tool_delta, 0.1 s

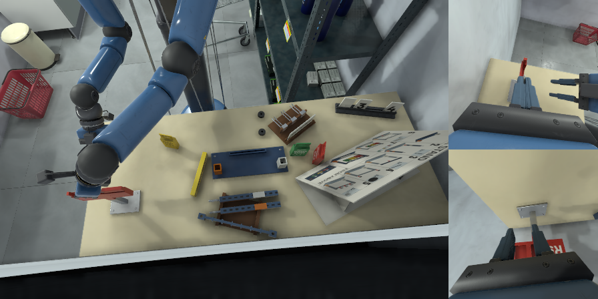R -463 712 267, -1 74 -67, 100 7 7, 36. L -427 596 144, -63 77 -6, -10 0 100, 3. Base. Camera 848, -5 92 38, 100 6 0

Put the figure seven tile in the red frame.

R500500500 L498499502500500500497 B500500500
